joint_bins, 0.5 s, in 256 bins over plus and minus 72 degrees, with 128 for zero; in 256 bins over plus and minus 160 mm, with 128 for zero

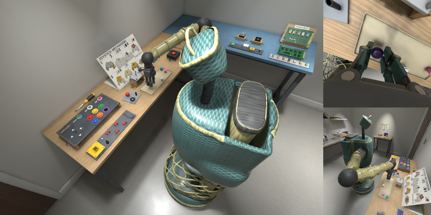R joints 138 71 40 134 98 78 -121, 517 -338 64, 0 1 -100, -6 -100 -1, 30. Torso joints 521. Base. Camera 28 513 980, 27 -55 -79, -93 -37 -5

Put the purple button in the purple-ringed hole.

124 102 140 118 145 121 125 0 128 128 128 128
